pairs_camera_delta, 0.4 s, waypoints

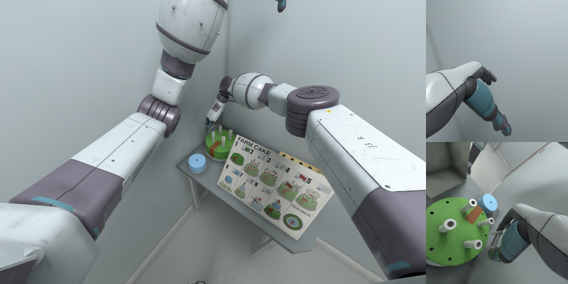R -9 -104 880, -19 44 87, -61 65 -46, 32, tips 22 22 153, 22 94 155, 8 55 79. L 207 -440 392, 60 31 74, -32 94 -13, 119, tips 22 14 152, 30 -130 154, 6 -130 154. Base. Camera 689, 0 -70 -71

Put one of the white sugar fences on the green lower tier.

R: position x=-1 y=+16 z=+19 rotation rx=+0.6 ry=+0.0 rz=-0.1 grip=-15 thumb thumb_x=+1 thumb_y=+14 thumb_z=-2 index index_x=+2 index_y=-15 index_z=-2 middle middle_x=+0 middle_y=+0 middle_z=+0 | L: position x=+1 y=+0 z=+0 thumb thumb_x=+0 thumb_y=+0 thumb_z=+0 index index_x=+0 index_y=+0 index_z=+0 middle middle_x=+0 middle_y=+0 middle_z=+0 | base forward=+0 left=+0 turn_left=+0.0
